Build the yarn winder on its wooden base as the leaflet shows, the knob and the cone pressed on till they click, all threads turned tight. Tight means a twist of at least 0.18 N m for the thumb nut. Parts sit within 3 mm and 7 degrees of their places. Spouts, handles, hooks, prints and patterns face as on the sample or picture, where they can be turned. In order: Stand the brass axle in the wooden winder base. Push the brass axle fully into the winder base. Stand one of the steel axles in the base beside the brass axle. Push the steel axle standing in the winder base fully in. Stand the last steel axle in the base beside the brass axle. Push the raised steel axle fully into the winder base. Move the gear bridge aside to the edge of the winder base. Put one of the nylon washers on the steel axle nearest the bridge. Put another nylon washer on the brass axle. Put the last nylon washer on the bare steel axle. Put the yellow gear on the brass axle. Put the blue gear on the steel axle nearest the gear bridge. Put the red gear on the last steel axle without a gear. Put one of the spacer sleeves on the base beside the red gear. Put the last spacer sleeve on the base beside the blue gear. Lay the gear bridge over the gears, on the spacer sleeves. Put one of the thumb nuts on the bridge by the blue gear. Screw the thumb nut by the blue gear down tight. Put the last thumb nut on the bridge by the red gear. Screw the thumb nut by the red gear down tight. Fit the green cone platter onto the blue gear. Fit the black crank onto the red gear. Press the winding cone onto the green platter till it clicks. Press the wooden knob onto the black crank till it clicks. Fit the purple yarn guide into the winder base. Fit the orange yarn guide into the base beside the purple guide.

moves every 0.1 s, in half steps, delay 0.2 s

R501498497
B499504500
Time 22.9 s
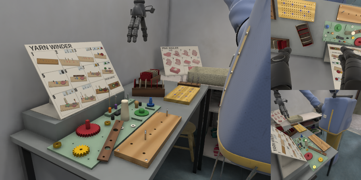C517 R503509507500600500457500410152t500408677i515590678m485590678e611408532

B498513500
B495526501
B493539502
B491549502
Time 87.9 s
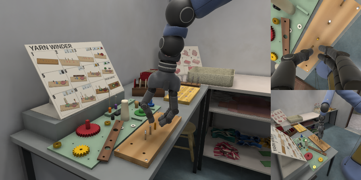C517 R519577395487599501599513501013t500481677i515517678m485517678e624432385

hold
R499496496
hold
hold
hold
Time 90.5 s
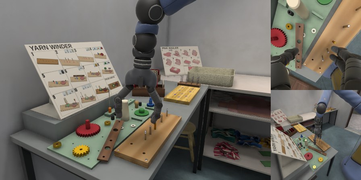C517 R500574398493600501600507496101t500433677i515557678m485557678e602430390

R459494505500506496500t500509500i500488490m500488490
R459498505499506496500t500509500i500487483m500487483
R460504507499504496500t500509499i500489486m500489486
R464512506499504498500t500511492i500497492m500497492
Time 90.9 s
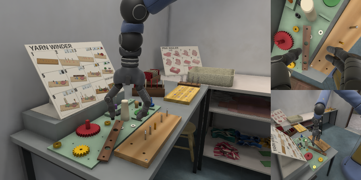C517 R491574400496600501600504492073t500444677i515540671m485540671e590428390

R467518504501504497500t500512487i500497498m500497498
R474524504501504497500t500512484i500497500m500498500
R477530501499504498500t500510491i500499500m500499500
R486536501499504498500t500502502i500497499m500497499
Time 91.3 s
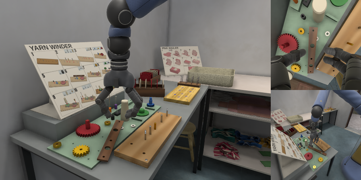C517 R483578401499600501599501489050t500460667i515533660m485533660e578428391

R492536501499502498500t500496504i500499500m500499500
R497532497t500501497
R499522496t500504494
hold
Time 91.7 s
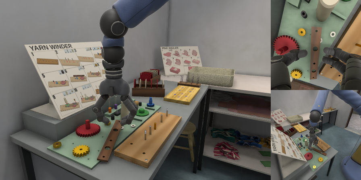C517 R480586402501600499599499487045t500463664i515530660m485530660e569431393

Rt500500499i500498499m500498499
Rt500501500i500499500m500499500
Rt500503499i500498499m500498499
Rt500503499i500499500m500499500
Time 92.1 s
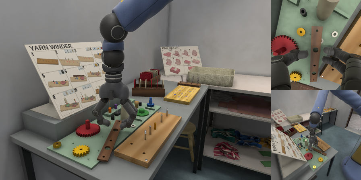C517 R480588402501600500599499487040t500467659i515530660m485530660e568433394

Rt500504499i500498500m500498500
Rt500500501i500500501m500501500
Rt500503499i500498499m500498499
Rt500500501i500501500m500500501
R501500497503500501500m500500501
R500510496508500510500
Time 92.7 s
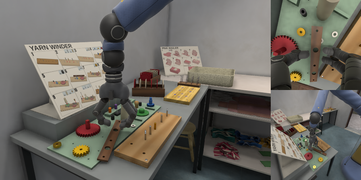C517 R480588402501600500599499487034t500471658i515528660m485528659e568433394

R501522491511500517500t500499500
R501526491508500514500
R500522496
R499512496501500502500
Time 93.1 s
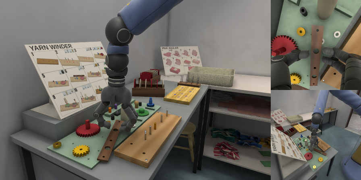C517 R480592401493600505599507487036t500470659i515529660m485528660e572435395

hold
hold
Rt500505500i500496500m500496500
Ri500495500m500495500
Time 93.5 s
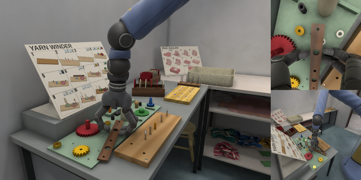C517 R480594401492600505599509487036t500470659i515529660m485528660e572438397

Rt500505500m500495500
Rt500498500i500499500m500499500
Rt500501498i500498499m500498499
Rt500505497i500496498m500495498
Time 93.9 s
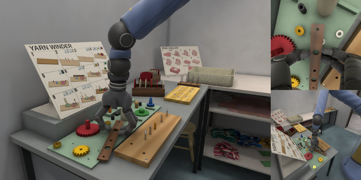C517 R480594401492600505599509487029t500473659i515525660m485525661e573438397

Rt500508496i500494497m500494497
Ri500495498
Rt500508497i500494499m500493498
Ri500494499
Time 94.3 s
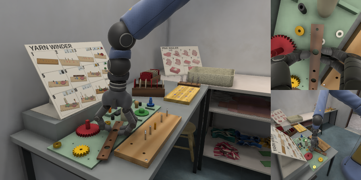C517 R480594401492600505599509487027t500474658i515523659m485523659e573438397

Rt500509496
R501496497i500494498m500493498
R501486497
R501476497
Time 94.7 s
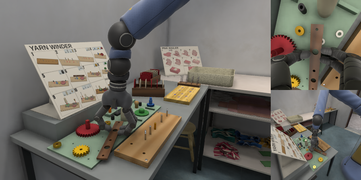C517 R480594401492600505599509487026t500474659i515523659m485523659e573438397

R501464497500498500500
R502456495500492500500
R503454490499480498500
R504458483499468496500
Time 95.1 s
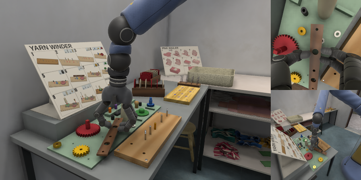C517 R480589401491599505599509489026t500474659i515523659m485522660e575436396

R505466479499464496500
R506476476499464496500
R507482474500464496500
R506488472500464496500
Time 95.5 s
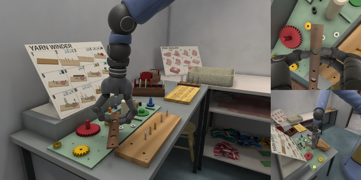C517 R481582398493600503599507511026t500474659i515523659m485522660e577430392

R506492472499462496500
R506494472499462496500
R506496472500464496500
R506500472500464496500
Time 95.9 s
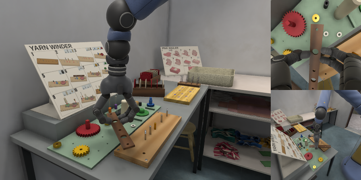C517 R482580392495600501593504538026t500474659i515523659m485522660e575426389

R506502472500464496500
R508506471501464497500
R506510472501464497500t500510494m500494498e488512507
R505514474501464497500e493528520
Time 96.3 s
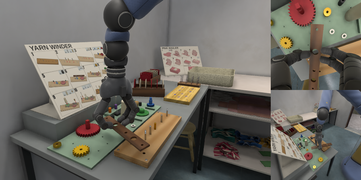C517 R483581387498600500579501561026t500474659i515523659m485522660e570422387

R504524477501464497500e486528518
R505530481501466497500e471518509
R503530486501474497500e470516505
R502524493502484499500
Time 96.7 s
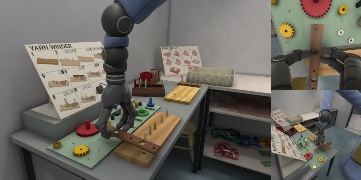C517 R484586382500600501560499580026t500474659i515523659m485522660e568425388

R501514497
hold
hold
hold
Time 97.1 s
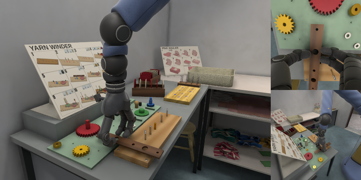C517 R484590381501600502552498586026t500474659i515523659m485522660e563427389

R501498497
R501502497
R501504497
R501504497
R499502498
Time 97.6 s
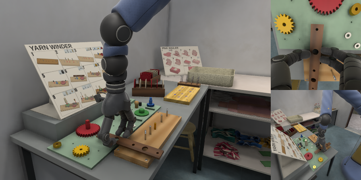C517 R484591381501600502552498585026t500474659i515523659m485522660e563427389

hold
R501498497
hold
hold
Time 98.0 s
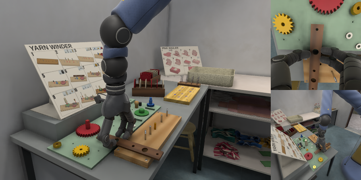C517 R484592381501600502552498585026t500474659i515523660m485523660e562428389

Rt500508496i500496499m500496499
Rt500503499i500498500m500498500
Rt500499500i500501500m500501500
Rt500497500i500502500m500502500
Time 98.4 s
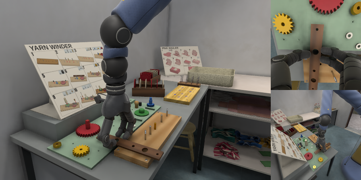C517 R484592381501600502552498585026t500474659i515523660m485523660e562428389

Rt500496500i500504500m500503500
Rm500503500
Rt500499500
hold
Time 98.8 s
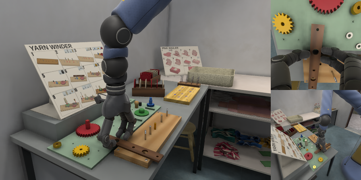C517 R484592381501600502552498585031t500471659i515525660m485525660e562428389

Ri500501500m500501500
R499484498
R501468502500502500500
R501454514500512500500
R503448529500522500500t500505500i500496500m500495500
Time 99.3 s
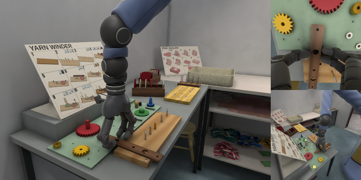C517 R484591381501600502552498585034t500470659i515527660m485527660e563427389

R500458545500530500500t500506500i500495500
R499474554500534500500i500495500m500495500
R501488558498536501500t500503500i500495500m500495500
R501494558498536501500t500502500i500495500m500495500
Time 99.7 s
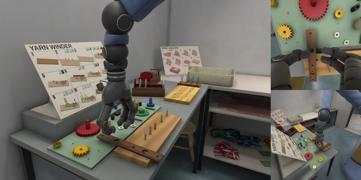C517 R484582387500600502563498577027t500474659i515525660m485524660e570424388

R500502556500534500500t500503500
R500510556502534499500t500503500
R501524551500532500500t500500499m500498499
R500536545501530502500t500502499i500497499m500498499
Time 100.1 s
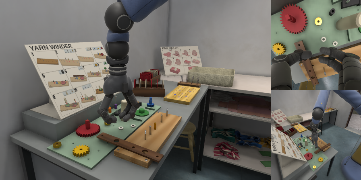C517 R484581400500600500581500558019t500478659i515519660m485519660e573428391

R500536528501520502500t500500499i500499500m500500499
R502528510502510499500t500502499i500498499m500499499
R500514500t500501501i500501501m500501501
Rt500501501m500501501
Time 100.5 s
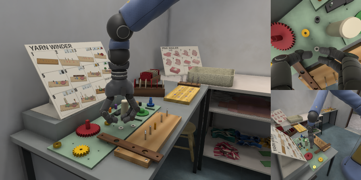C517 R484588409500600499592500540015t500479658i515517660m485517660e573434395

R501496497501500502500
Ri500501500
R501498497
R501510497
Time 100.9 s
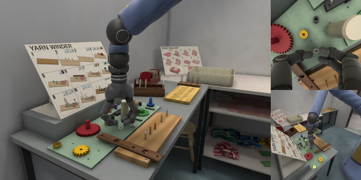C517 R484590410500600500592500539014t500480659i515518660m485517660e572436395

R501522497502500499500
R501520497
R499512498
R501506497
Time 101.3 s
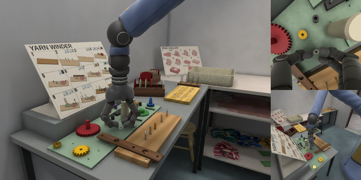C517 R484593410500600500592500539015t500481659i515518660m485518660e570437396

R501504497
hold
R501500497t500504500i500496500m500496500
Rt500505500i500495500m500495500
